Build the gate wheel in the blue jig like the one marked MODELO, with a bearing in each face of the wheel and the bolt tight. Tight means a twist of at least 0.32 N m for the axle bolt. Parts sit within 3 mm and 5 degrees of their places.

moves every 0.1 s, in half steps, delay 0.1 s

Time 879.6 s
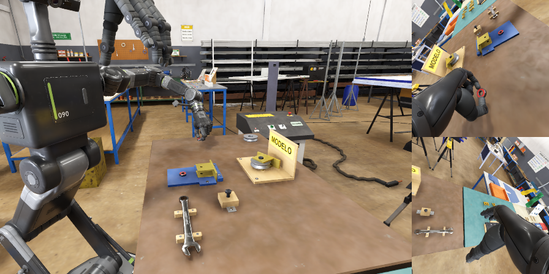C518 R470495342500600500594500466096t515488623i521606624m504606625r487607622l472604602e394490311 L494584497499600500452499588011t517471607i518436608m506455563r490458556l478458551e424514561

L590498548500460497500
L591496546501460499500
L589496546501460499500
L589498546501460499500
L589498546501460499500
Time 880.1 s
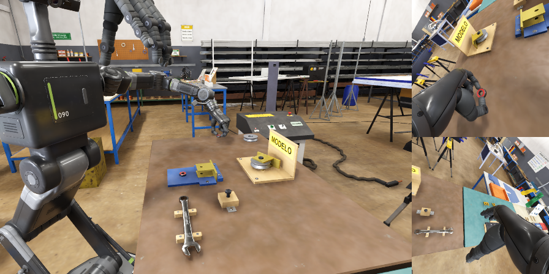C518 R470495342500600500594500466096t515488623i521606624m504606625r487607622l472604602e394490311 L519584510500600500422500563011t517471607i518436608m506455563r490458556l478458550e433521557

L590498545501460499500e548520470
L589498546501460499500
L590496548501460499500
L589498546501460499500
L589496546501460499500
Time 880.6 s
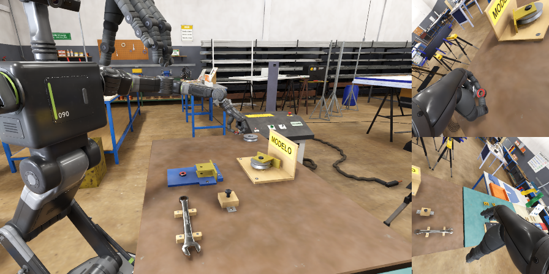C518 R470495342500600500594500466096t515488623i521606624m504606625r487607622l472604602e394490311 L540584521499600500406499535011t517471607i518436608m506455563r490458556l478458550e443525549

L584500545503462497500
L559516532503472497500
L535530517503484497500
L512524508
hold
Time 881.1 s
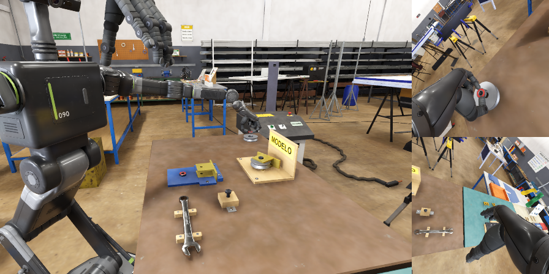C518 R471495342500600500594500466096t515488623i521606624m504606625r487607622l472604602e394490310 L558589531500600500400500508011t517471607i518436608m506455563r490458556l478458550e457530535

L497498500
hold
hold
hold
hold
hold
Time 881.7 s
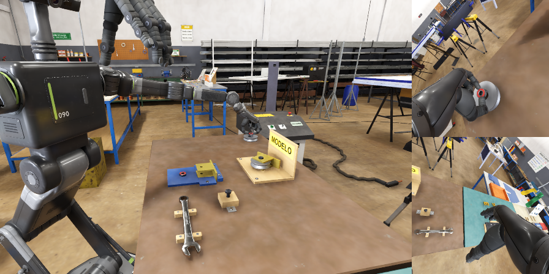C518 R471495342500600500594500466096t515488623i521606624m504606625r487607622l472604602e394490310 L558589531500600500400500508011t517471607i518436608m506455563r490458556l478458550e457531535

L496494498
hold
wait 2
L497502500
L496508498
L496510498
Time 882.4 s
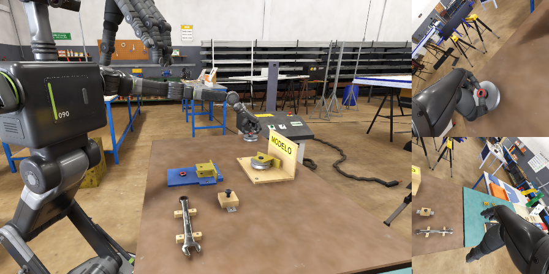C518 R470495342500600500594500466096t515488623i521606624m504606625r487607622l472604602e394490310 L558589531500600501400500509011t517471607i518436608m506455563r490458556l478458550e457530535

L497508497t500497498i501506497r500499500
L499504499t500499499i500502499
L499500499500500500500t500501500i500499500r500501500
Lt500502500r500501500
Lt500503500i500498500
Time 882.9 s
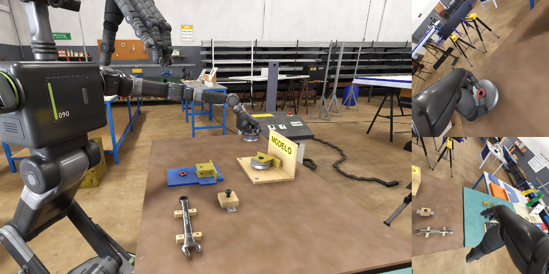C518 R470495342500600500594500466096t515488623i521606624m504606625r487607622l472604602e394490310 L558592531500600500400500508011t517472607i518436608m506455563r490458556l478458550e457532535

Lt499504500i499495500m500500502r500500501l500501501
Lt499504500i499494500m500501504r500500503l500502503
Lm500500506r500501504l500501503
Lt500501500m500500506r500503504l501502505
Li500499500m500500506r500501505l501501504
